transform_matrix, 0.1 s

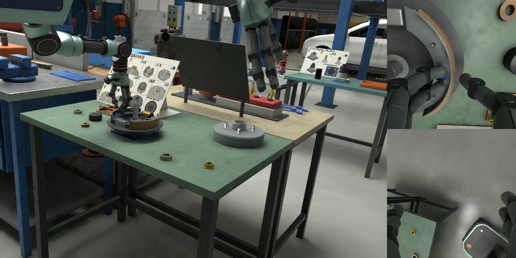R 431 -372 405, 42 -15 -90, -75 -61 -25, 126, tips 0 -75 146, 12 74 147, -12 74 147. L 464 508 94, 1 0 -100, -38 93 0, 17, tips 0 19 146, 12 -15 145, -12 -15 145. Base. Camera -62 -864 490, 52 79 -31, 85 -53 8
right matrix: 0.511 -0.750 0.420 0.431 -0.776 -0.613 -0.149 -0.372 0.369 -0.249 -0.895 0.405; gripper: 0.126; thumb: 0.000 -0.075 0.146; index: 0.012 0.074 0.147; middle: -0.012 0.074 0.147
left matrix: -0.925 -0.379 0.007 0.464 -0.379 0.925 -0.002 0.508 -0.005 -0.005 -1.000 0.094; gripper: 0.017; thumb: 0.000 0.019 0.146; index: 0.012 -0.015 0.145; middle: -0.012 -0.015 0.145
base: 0.000 0.000 0.000

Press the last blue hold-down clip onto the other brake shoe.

right matrix: 0.512 -0.750 0.418 0.433 -0.775 -0.613 -0.151 -0.370 0.370 -0.247 -0.896 0.405
left matrix: -0.924 -0.382 -0.005 0.462 -0.382 0.924 0.001 0.509 0.004 0.002 -1.000 0.089; gripper: 0.021; thumb: 0.000 0.020 0.145; index: 0.012 -0.019 0.147; middle: -0.012 -0.019 0.146
